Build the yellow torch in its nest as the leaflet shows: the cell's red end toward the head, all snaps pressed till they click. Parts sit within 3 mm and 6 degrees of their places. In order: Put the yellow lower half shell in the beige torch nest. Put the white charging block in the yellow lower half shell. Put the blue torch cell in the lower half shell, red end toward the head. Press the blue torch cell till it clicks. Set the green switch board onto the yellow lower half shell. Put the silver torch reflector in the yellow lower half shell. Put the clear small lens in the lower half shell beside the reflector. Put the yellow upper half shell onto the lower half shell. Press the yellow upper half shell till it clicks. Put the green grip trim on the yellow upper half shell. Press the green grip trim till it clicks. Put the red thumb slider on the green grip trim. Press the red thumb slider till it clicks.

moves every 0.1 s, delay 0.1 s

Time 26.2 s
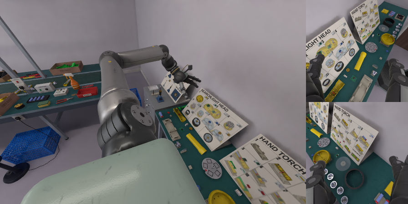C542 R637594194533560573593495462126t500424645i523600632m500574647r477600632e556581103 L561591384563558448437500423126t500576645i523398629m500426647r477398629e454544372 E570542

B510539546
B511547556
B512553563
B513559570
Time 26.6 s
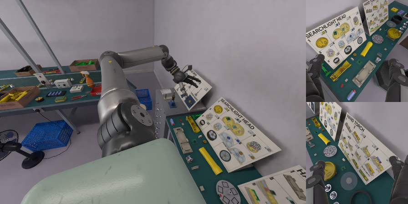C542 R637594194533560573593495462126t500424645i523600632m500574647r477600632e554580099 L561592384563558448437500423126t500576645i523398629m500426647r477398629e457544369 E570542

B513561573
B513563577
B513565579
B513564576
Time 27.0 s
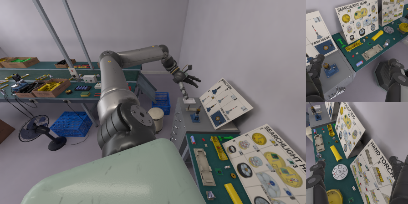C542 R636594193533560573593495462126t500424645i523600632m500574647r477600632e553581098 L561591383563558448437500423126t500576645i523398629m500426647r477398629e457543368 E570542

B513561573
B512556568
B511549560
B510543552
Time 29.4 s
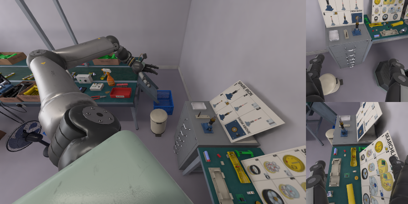C547 R641592258497560580600495507126t500424645i523600631m500574647r477600631e610579142 L489590395580557481477500403126t500576645i523398629m500426647r477398629e398542336 E544546

E337527
E341527
E353525
E371522
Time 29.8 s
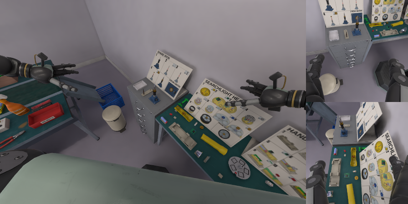C553 R594590343447560559572495569126t500424645i523600631m500574647r477600631e644577234 L389588351573557537545500411126t500576645i523398629m500426647r477398629e357541247 E504553

E396518
E427512
hold
hold
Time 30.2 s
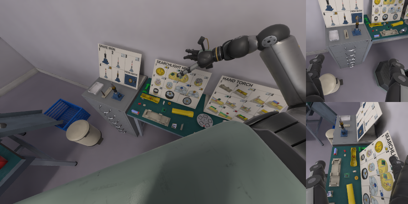C557 R540589373427560531536495593126t500424645i523600631m500574647r477600631e632576295 L351587294551557564578500438126t500576645i523398629m500426647r477398629e366540186 E479557

hold
hold
hold
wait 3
Re497505503
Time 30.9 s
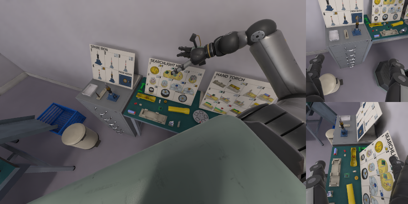C558 R535589374426560529532495594126t500424645i523600631m500574647r477600631e629576300 L349587289548557566581500441126t500576645i523398629m500426647r477398629e368540181 E477557

Re494511504
Re492513506
R495498499500496501500t500503500i500502498m500497500r500502498
R484498497501490503500t500506500m500494500
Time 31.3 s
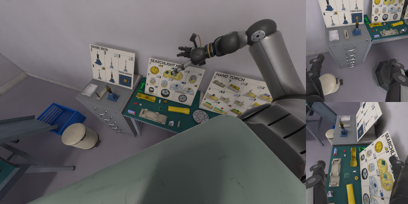C558 R535589374426560529532495594126t500424645i523600631m500574647r477600631e627580302 L349587289548557566581500441126t500576645i523398629m500426647r477398629e368540181 E477557

R477498495501484503500t500509500m500491500e502477512
R475501492500482503500t500510500m500490500e501470516
R478504489500481502500t500510500m500490500e498474516
R482508487500481501500t500508500m500490500
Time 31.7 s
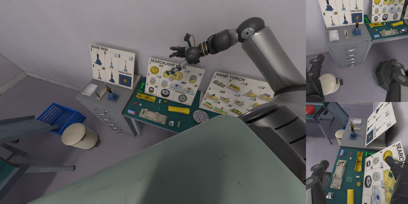C558 R526589372419557513513496599113t500433645i523600632m500564647r477600632e627572307 L349587289548557566581500441126t500576645i523398629m500426647r477398629e368540181 E477557

R486512487501481500500t500506499m500489499
R489515488501481499500t500506499m500489499
R491516488500481498500t500506500m500489500e479504525
R492517489500481498500t500508500m500490500e480497525
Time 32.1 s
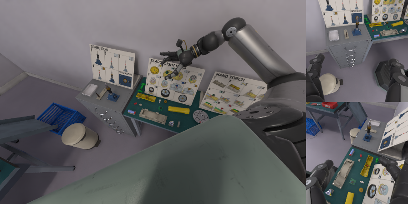C558 R519595367419558490484495599091t500442645i523600632m500551646r477600632e622571316 L349587289548557566581500441126t500576645i523398629m500426647r477398629e368540181 E477557

R494517490501482497500t500508500m500489500e478496526
R494518491501482497500t500509500m500495500e475496527
R495518493502481497500t500509499m500495500e474492526
R495519494502481496500t500509499m500496500e474484525
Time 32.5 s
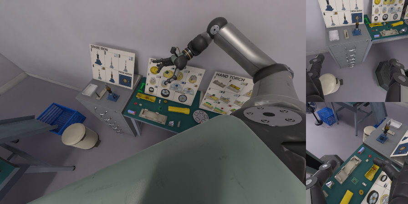C558 R516603362427560469458495591072t500450645i523600632m500539646r477600632e613569326 L349587288548557566581500441126t500576645i523398629m500426647r477398629e368539181 E477557

R494519495502482496500t500509500e474477525
R495518496503482496500t500504500m500498500e472475524
R496518497503482496500t500506500i500502498m500486498r500502498e468474523
R496519498504482496500t500501500i500503497m500499500r500503497e466472522
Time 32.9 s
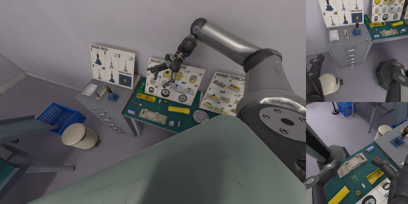C558 R513611360441565452434495575059t500459645i523600632m500536646r477600632e602561337 L349587288548557566581500441126t500576645i523398629m500426647r477398629e368539181 E477557

R495519499504482496500t500503500e462475521
R495518499504482496500t500503500i500503497r500503497e460479518 Le498501502
R495518500505482496500e457480517
R495518500506482497500i500503498r500503498e456479512
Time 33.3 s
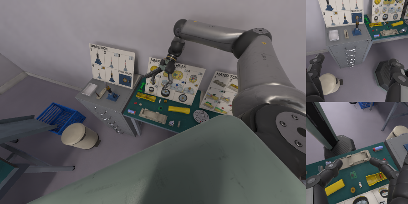C558 R511618360459570442416495554055t500462645i523599632m500534646r477599632e587549345 L350587288549558566581500441126t500576645i523398629m500426647r477398629e368539181 E477557

R496518500506483497500t500501500e458481509
R495517502506483497500i500504496r500504496e457480508
R494517502507483498500e458484505
R494517503507483499500e461487503
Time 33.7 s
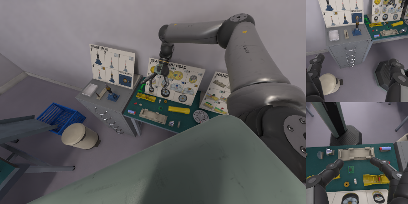C558 R509627360478577440405496530054t500463645i523601631m500534646r477601631e569541350 L350587288548557566581500441126t500576645i523398629m500426647r477398629e368539181 E477557

R495517503507483499500e463491501
R494516503508483499500
R494516504508483500500
R494516504508483500500
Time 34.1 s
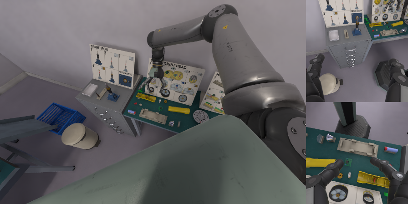C558 R506635362494583445400496504054t500463645i523603629m500534646r477603629e554537350 L350587288548557566581500441126t500576645i523398629m500426647r477398629e369539181 E477557

R494516504508483501500
R494516504508483502500
R493515505509483502500
R494515506509483502500
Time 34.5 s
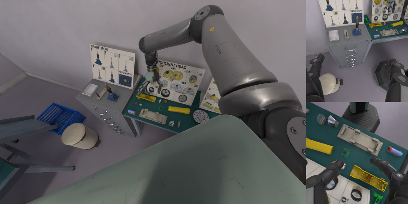C558 R503642365506589455403496478054t500463645i523603629m500534646r477603629e545537350 L350587288548557566581500441126t500576645i523398629m500426647r477398629e369539181 E477557

R493515506508483504500e491509500
R493515506508484505500e497510501
R494515507509484505500e499509501
R493515507509484505500e499510501
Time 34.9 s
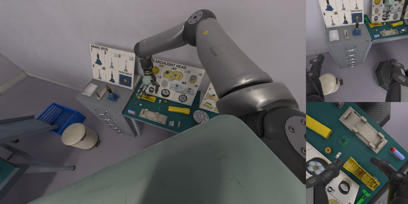C558 R500649368512594468412496454054t500463645i523603629m500535646r477603629e541540350 L350588288549557566581500441126t500576645i523398629m500426647r477398629e369539181 E477557

R493514507508484506500e502513501
R493514507508484507500e505512501
R493514508508484507500e505510501
R493515509507484508500e505509501
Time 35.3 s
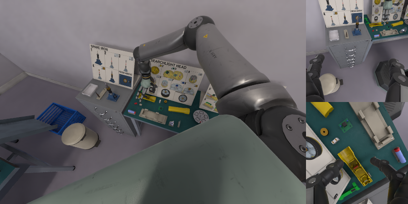C558 R496656372510598483426496433054t500463645i523603629m500535646r477603629e543544350 L350587288548557566581500441126t500576645i523398629m500426647r477398629e369539181 E477557

R492515509507485509500e510512502
R492515510507485510500e513514502
R493515509506485510500
R492514511506486511500
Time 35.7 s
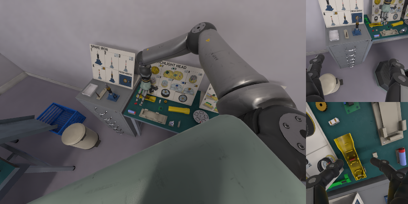C558 R493663376500600495444496417054t500463645i523603629m500535646r477603629e547549351 L350588288549557566581500441126t500576645i523398629m500426647r477398629e369539181 E477557

R492515510506486511500
R491514511506487512500
R494512509505490511500
R498506505502495506500
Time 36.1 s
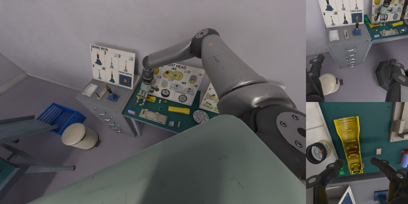C558 R488670381485599502463496407054t500463645i523603629m500535646r477603629e552553351 L350588288549557566581500441126t500576645i523398629m500426647r477398629e369539181 E477557

hold
R500499499500500501500
hold
hold
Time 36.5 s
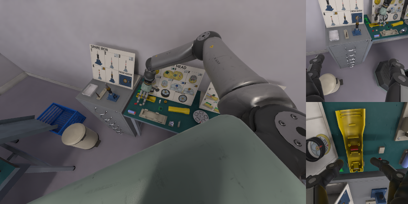C558 R487671383480598503468496405054t500463645i523603629m500535646r477603629e554555351 L350588288548557566581500441126t500576645i523398629m500426647r477398629e369539181 E477557

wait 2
R502498499
hold
R502499499
hold
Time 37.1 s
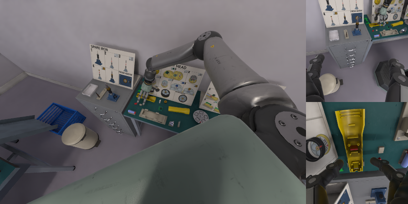C558 R487671383479598503467496406054t500463645i523603629m500535646r477603629e555555351 L350588288549557566581500441126t500576645i523398629m500426647r477398629e369539181 E477557

hold
R501509501501501500500
R501517503
R501520502500501500500
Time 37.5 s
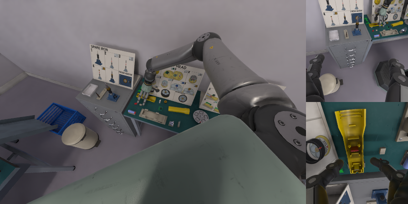C558 R487674383480598504467497406054t500463645i523603629m500535646r477603629e555556351 L350588288548557566581500441126t500576645i523398629m500426647r477398629e368539181 E477557

R501517501
R501513500
R502509500
R501505499
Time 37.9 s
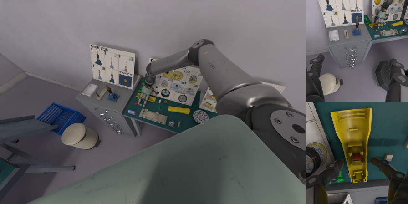C558 R487681384480598504466497406054t500463645i523603629m500535646r477603629e552561351 L350588288549557566581500441126t500576645i523398629m500426647r477398629e369539181 E477557

L502499499
R501499499
Rt500502500m500499500
Rt500505500m500495500
Rt500508500m500492500
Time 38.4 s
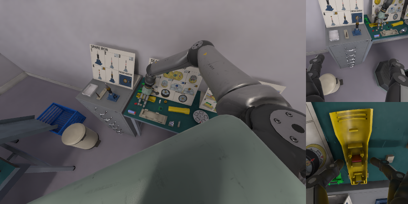C558 R488682384480598504466497406053t500464645i523603629m500534646r477603629e552562351 L350588288549557566581500441126t500576645i523398629m500426647r477398629e369539181 E477557

Rt500505500m500495500
Rt500505500m500495500
Rt500505500m500496500
Rt500503499i500499501m500495499r500499501
Rt500506498i500496504m500490497r500496504
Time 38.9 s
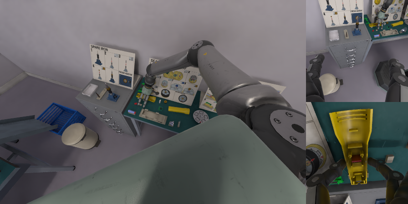C558 R488682384480598504466497406039t500471645i523603629m500527647r477603629e552562351 L350588288549557566581500441126t500576645i523398629m500426647r477398629e369539181 E477557

Rt500509498i500494505m500485496r500494505
Rt500509498i500494505r500494505
Rt500510498i500494505r500494505
R501496500i500494505r500494505
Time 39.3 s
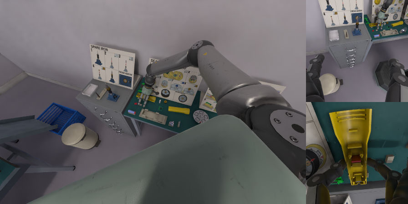C558 R488682384480598504466497406035t500472645i523597634m500524646r477597634e552562350 L350588288549557566581500441126t500576645i523398629m500426647r477398629e369539181 E477557

R501492500i500493505m500487497r500493505
R501486500i500493505r500493505
R502483499
R502487499i500496503m500486496r500496503
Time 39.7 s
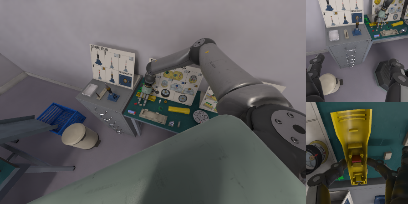C558 R487678384480598504466497406034t500473645i523590639m500525646r477590639e553560351 L350588288549557566581500441126t500576645i523398629m500426647r477398629e369539181 E477557

hold
Ri500499500r500499500
hold
R501498498
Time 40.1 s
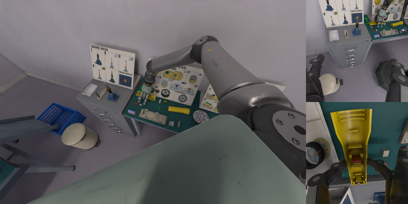C558 R488676384480598504466497406034t500473645i523586642m500525646r477586642e554558351 L350588288548557566581500441126t500576645i523398629m500426647r477398629e369539181 E477557

R504489491e505491501
R509480483e514482501
R515479470
R519484458499499500500e533493497
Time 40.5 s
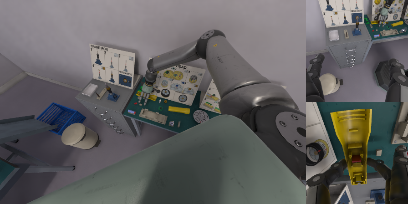C558 R490670379480598504466497406034t500473645i523583644m500525646r477583644e558554351 L350587288549557566581500441126t500576645i523398629m500426647r477398629e369539181 E477557

R521492452e534504496
R522499451499499500500e531505495
R521505452e524506495
R519508456499499501500e517506496 Le498502501
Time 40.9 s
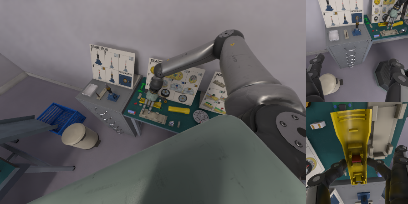C558 R498668358479598503467496406034t500473645i523583644m500525646r477583644e572553350 L350587288549557566581500441126t500576645i523398629m500426647r477398629e368539181 E477557

R515511464
R512511473499499500500
R507506486
hold
